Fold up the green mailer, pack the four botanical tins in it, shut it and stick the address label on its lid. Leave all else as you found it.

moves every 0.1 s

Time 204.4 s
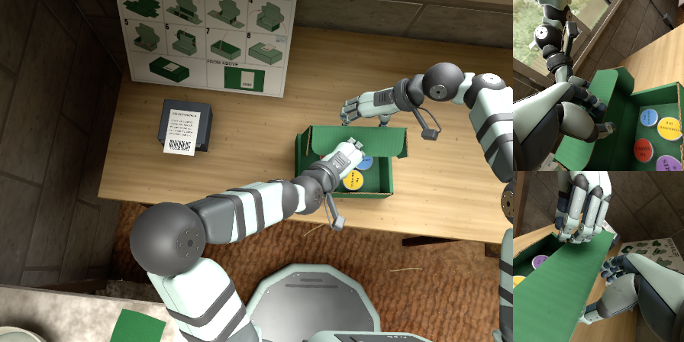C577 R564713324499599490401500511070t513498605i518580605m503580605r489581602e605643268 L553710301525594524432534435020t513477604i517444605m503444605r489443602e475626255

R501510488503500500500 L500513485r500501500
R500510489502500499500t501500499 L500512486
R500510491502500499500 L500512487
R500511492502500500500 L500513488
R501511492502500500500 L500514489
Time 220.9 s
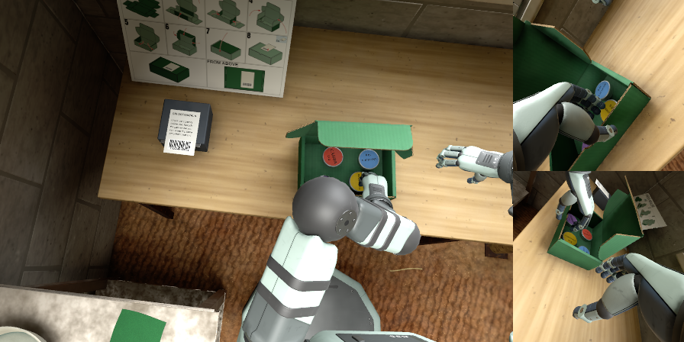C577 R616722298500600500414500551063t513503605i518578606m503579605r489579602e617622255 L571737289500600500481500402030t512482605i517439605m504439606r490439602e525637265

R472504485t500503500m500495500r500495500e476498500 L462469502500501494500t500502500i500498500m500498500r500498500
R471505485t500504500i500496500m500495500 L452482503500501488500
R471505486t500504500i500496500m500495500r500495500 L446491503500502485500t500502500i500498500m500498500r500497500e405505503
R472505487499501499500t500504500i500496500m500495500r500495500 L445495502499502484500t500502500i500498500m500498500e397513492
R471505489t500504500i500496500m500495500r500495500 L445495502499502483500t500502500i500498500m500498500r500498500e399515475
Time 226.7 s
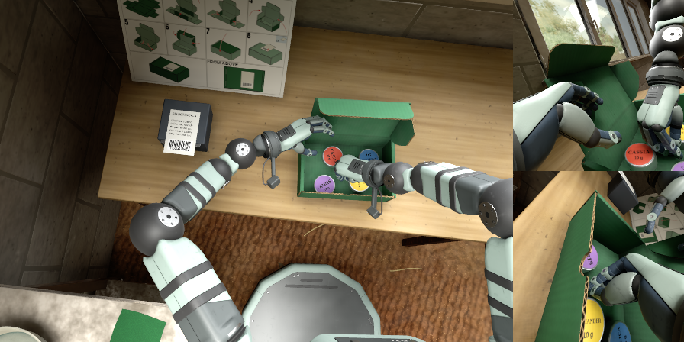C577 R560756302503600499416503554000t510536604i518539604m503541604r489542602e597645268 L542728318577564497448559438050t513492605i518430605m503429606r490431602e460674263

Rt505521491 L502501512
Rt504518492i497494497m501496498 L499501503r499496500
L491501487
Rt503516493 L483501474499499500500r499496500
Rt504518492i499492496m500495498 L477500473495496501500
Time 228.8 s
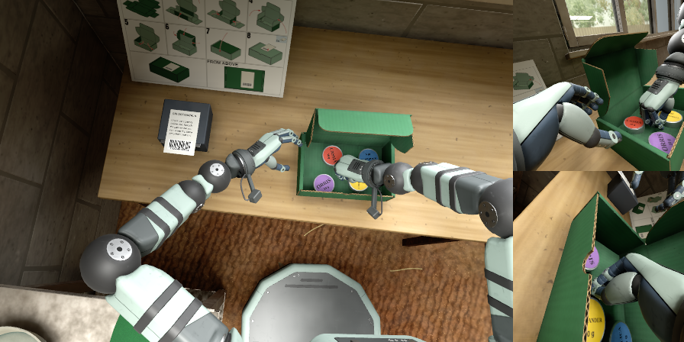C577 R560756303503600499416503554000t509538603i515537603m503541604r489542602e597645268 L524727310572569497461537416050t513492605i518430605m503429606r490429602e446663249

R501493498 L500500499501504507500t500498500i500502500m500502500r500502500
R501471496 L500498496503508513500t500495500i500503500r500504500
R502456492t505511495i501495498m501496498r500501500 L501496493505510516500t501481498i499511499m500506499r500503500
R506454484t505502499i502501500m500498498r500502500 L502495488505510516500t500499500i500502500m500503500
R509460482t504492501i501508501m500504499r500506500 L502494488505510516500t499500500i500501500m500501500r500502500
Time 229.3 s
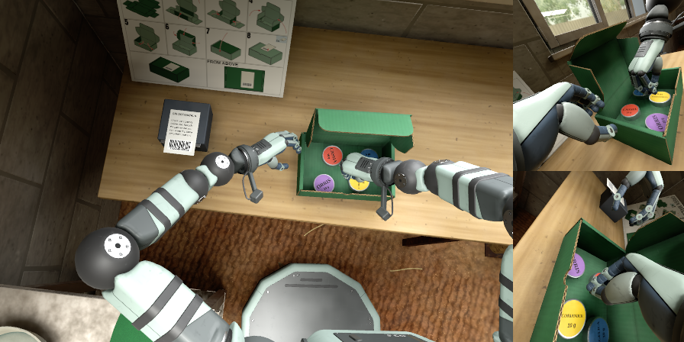C577 R561739299503600499416503554000t509539603i517539604m503544605r489544602e598631261 L523727307554584493441531425036t513483604i518436605m504434605r490432602e447654249

R511466484499501502500t503494502i501506501m500501499r500502500 L501496491505510516500t499503500i500500501m500501500
R517473487498505507500t503492502i501508501m500504500r500504500 L500498493504510516500t500498500i500502500m500501500r500504500
R524478490497509512500 L501498493504510517500t501490498i500506499m500503499r500504500
R531485493497511515500t501494500i500506500m500505500r500505500 L502497492504510517500t500499500i500502500m500503500r500502500
R536491495497511516500t500498500i500502500m500501500r500502500 L502497491504510516500t500497500i500503500m500502500r500504500
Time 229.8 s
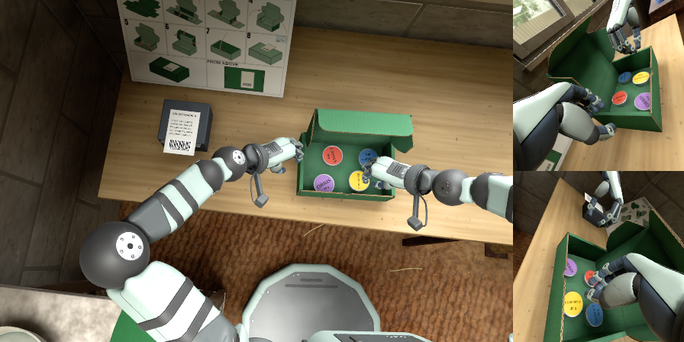C577 R572727294485599496424491564007t512529604i518549605m503550605r489550602e613621254 L523726304526596493422516440030t513481604i518439605m504436605r490437602e454641250

R538495496497511516500t500496500i500504500m500504500r500504500 L502497491504510516500t501486497i500509498m500505499
R538497497497511516500t500498500m500502500r500502500 L501498491505510516500t500499500i500503500m500502500
R538498497497510515500t500495500i500505500m500505500r500505500 L500498491505510516500m500504501r500503500e519482503
R538498498497510515500t500498500i500502500m500502500r500502500 L500498491504509514500t499500500i500501500m500501500r500502500
R538498501497511516500t500495500i500504500m500504500r500504500 L501498494502506509500t499503501i500499500m500501500
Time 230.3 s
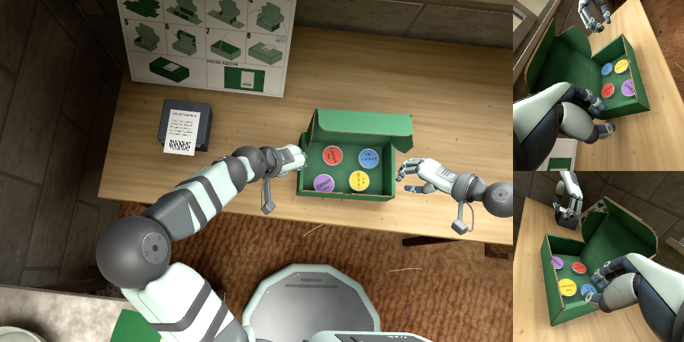C577 R591725293457590496442476578016t512525604i518554605m503554605r489554602e641628251 L522725300499600498411498455021t513476604i518444605m504441605r490441602e463630251

R535499505497511516500t500498500i500502500m500502500r500502500 L504500497t500500501i500501500m500503500r500502500
R529501514497511516500t500495500i500505500m500505500r500505500 L519503497t500499500i500501500m500501500r500503500
R521503523497511515500t500498500i500502500m500502500r500502500 L535506494t501486496i500508498m500504499r500505500
R515505530497511515500t501495500i500504500m500504500r500504500 L545507492t500498500i500501500m500502500r500503500
R511505530497510514500t501493500i500507500m500507500r500506500 L547507493t500499501i500502501m500504500r500504500
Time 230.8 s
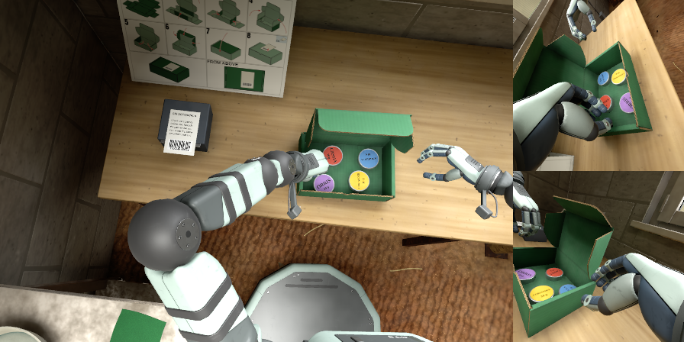C577 R602726304434575502467468589027t513520604i518559605m503559605r489560602e657642249 L537727297497600498410496456013t513471603i518447604m504444605r490446602e473629256

R506503519499507509500t500490500i500510500m500510500r500509500 L547508493501500500500t500502502i500501501m500504501r500504500
R501500506500503504500t500490500i500510500m500510500r500510500 L545510495t500498501i500504501m500504501r500505500
L540515503t500496500i500505500m500505500r500504500
Rt500496500 L534522512t500495500i500505500m500506500r500505500
L528529521t500495500i500506500m500506500r500505500
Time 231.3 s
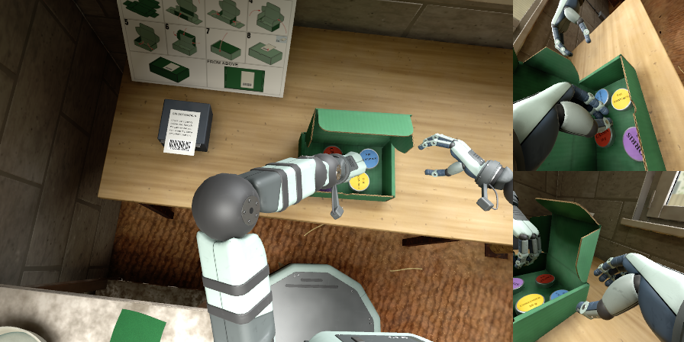C577 R603726307429571504473467591048t513509604i518570605m503570605r489571602e659647250 L557734299497600498411496456005t513469604i518452606m504451606r490452602e492634266

L524533526t500496500i500506500m500506500r500506500
L518537525t500495500m500506500
L512538520t501491497i499507497m500503498
L506531512t502478490i499515494m500507496
L502522505t503473486i498517492m500508496
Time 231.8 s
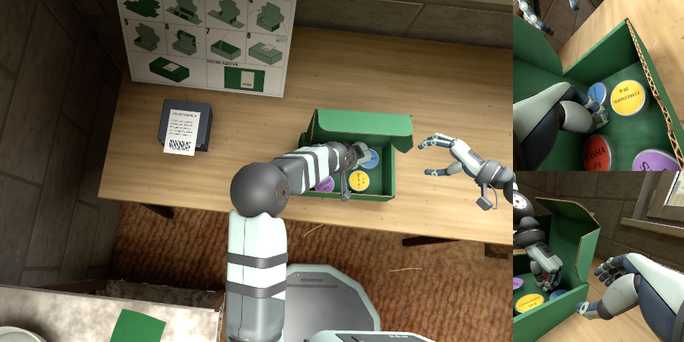C577 R603727307430571504473467591049t512508604i518570605m503570605r489571602e659647250 L566753310497600498411496456000t511462603i515456606m503458604r490458602e504652274

L499511501t503483492i501513495m500505498
Lt502493497i502507498m501501500
Lt501503501i499500500m501499501
Lt500503501
Li499500500m500501500
Lt501499499
L499499498
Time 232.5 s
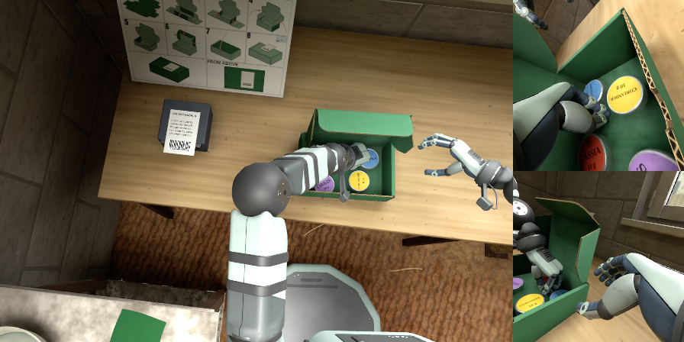C577 R603727307430571504473467591049t512508604i518570605m503570605r489571602e659647250 L566755310497600499411496455000t511462603i518457606m503458605r490458602e504654274

R498500499 L498498497t501500499i500502499
R497500499 L498497497
Li500501500
hold
Lt500499500i500501500
Lt500499500i500501500
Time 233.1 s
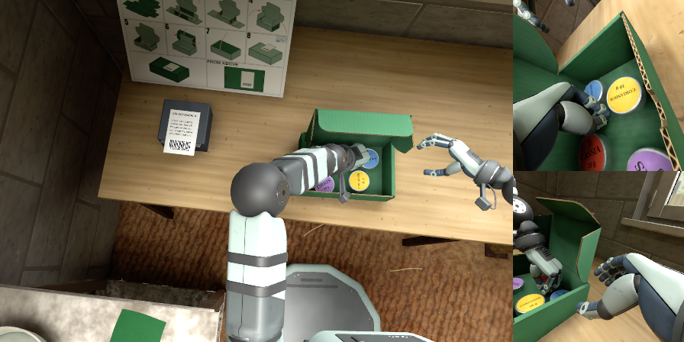C577 R603727307430571504473467591049t512508604i518570605m503570605r489571602e658648250 L565755310497600499411497455000t511462602i519458606m503459605r490458602e504653274

L499503499t500500499
L499508498t500500499
R492499498502499500500 L499511499
R480500496505496501500 L498515498t500499500m499499500
R473503497508493503500 L497516498t500499500i501498501m499498501e499516503
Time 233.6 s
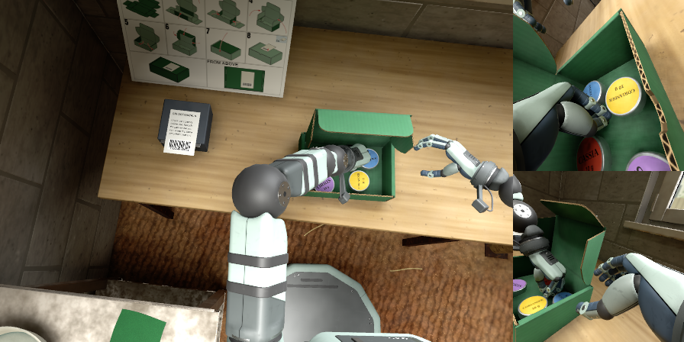C577 R599727306429570505471464589049t512508604i518570605m503570605r489571602e658649251 L566756310498600500411498455000t511464602i518462604m503461604r490458602e504655275

R473504500510491504500 L495516498e499515503
R475504504511489504500 L495516498t503482492i500505497m500502499e501511502
R476503508512489503500 Lt505468481i498514492m501507496
R477503513512490502500 Lt507464475i497517489m501509495
R478502518510492501500 Lt506467477
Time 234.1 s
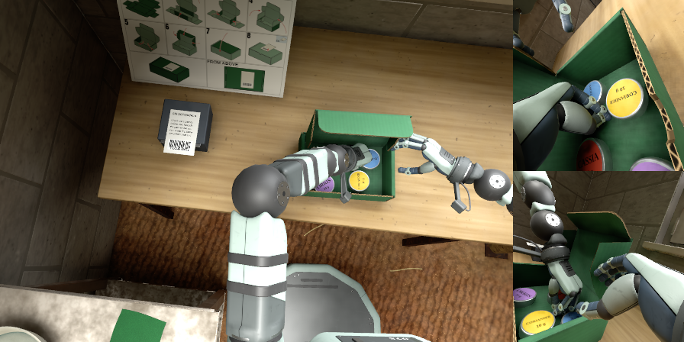C577 R587728309424565505459446573049t512508604i518570605m503570605r489571602e653660259 L567756310498600500411498455000t512457600i517465603m504461603r490458602e504656275

R480500521507494500500 Li498516490
R485499522 Lt506471478
R491499520r500503500
R495500517
R498500512r500504500 Lt506470478i498516490m500510495
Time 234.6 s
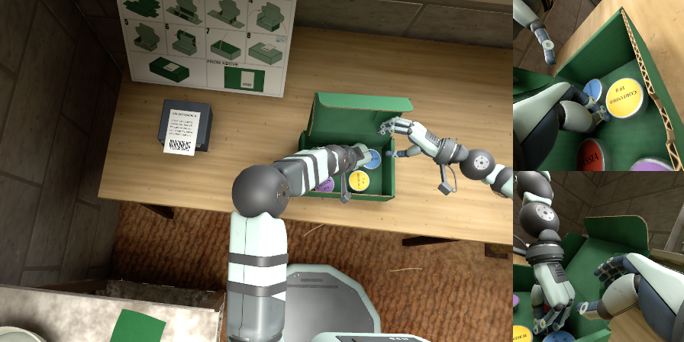C577 R581728318424564505455441567049t512508604i518570605m503570605r490568602e647666263 L567756311498600500411499455000t512455600i517465602m505461603r490458602e504656275

hold
R502499493r499505500
R508500475r499506500
R515500468497503500500 Lt507472479m501509496
R520499473492507500500r499502499
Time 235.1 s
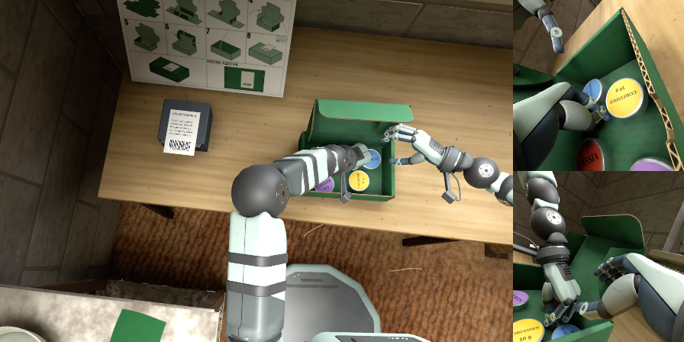C577 R583729312424564506456442569049t512508604i518570605m503570605r490573602e650663261 L567756310498600500411499455000t511453600i517465602m503461602r490458602e504656275

R520497482489509499500
R520497488488510498500r499499500
R520497493488510497500r500498500
R521497498488510496500 Lt506476483i499514491m501508496
R516497501491508496500r501498500 Lt504482490i499510494m500505498
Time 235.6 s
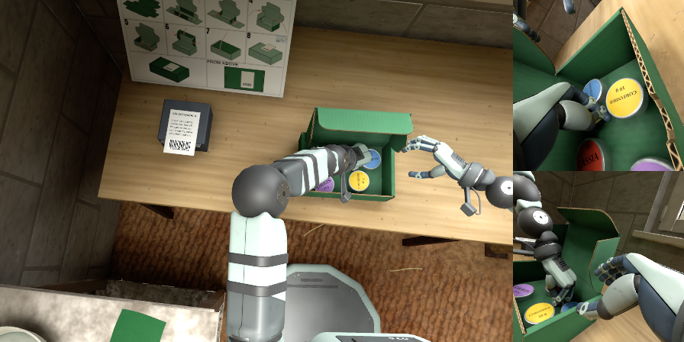C577 R595727306427568506468459585050t512508604i518570605m503570605r489572602e657652253 L567756310498600500410498455000t512453600i517465602m503462602r490458602e504656275

R507498501495504498500 Lt502489496i500505496m500503500
Lt502497501i501500498m500499502
Lt504485492i501508494m501503499
Lt507475479i500518489m501507496
hold
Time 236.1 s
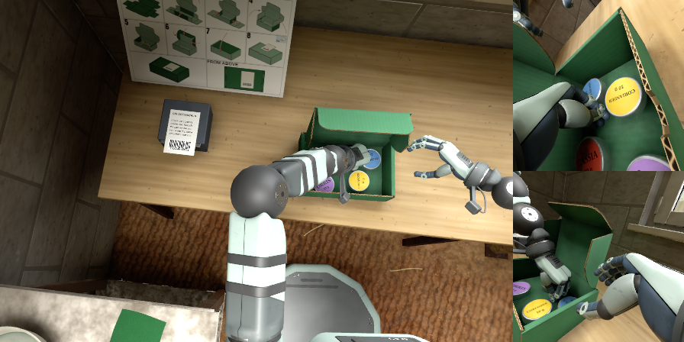C577 R597727306429570505471463588050t512508604i518570605m503570605r490571602e657649252 L566756310498600500410499456000t511450600i517462601m503463602r490458602e504656275

Li499518490
R500500501 Lt506478482
R499500501 Li499514492
Lt506478482
Li498515492m500503499
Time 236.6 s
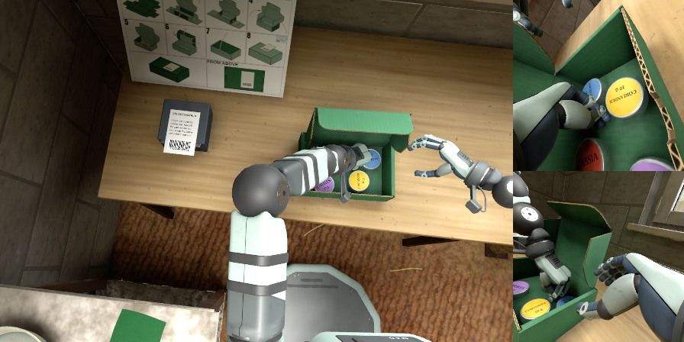C577 R597727307428570505470463588050t512508604i518570605m503570605r490571602e657650252 L567757311498600500411498455000t512449598i517466601m504466600r490461601e504656275

hold
R502497500t500499500i500502500m500501500r500501500 L492508495
R516485499500498498500 L491491491m500503498
R528474500501495496500m500502500r500502500 L490472486t506480485i498515491m500502499
R525469506503490493500t500499500 L490456478t506481486i498515491
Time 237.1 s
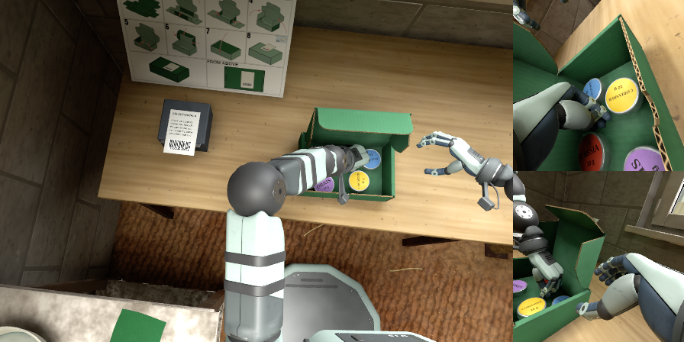C577 R603722307430572503467464587052t512507604i518572605m503571605r490572602e659645248 L564752308497600498411496455000t511449598i517464603m504467600r490458602e502651274

R516472512504486490500t500498500i500501500 L487454470501499499500t504486491i499512492m499500500
R508476519503484488500m500501500r500501500 L485456469502497496500t503492496i500508494m499498501
R503479523503484488500 L484457475504495493500t503495499i500506495m499496501
R502479525503484488500t500499500i500501500m500502500r500502500 L485454484505494492500t502502503i502501498m499494502r500498500e465473477
R502479524504484489500t500499500 L487450491505493492500t502511506i504494501m498491504
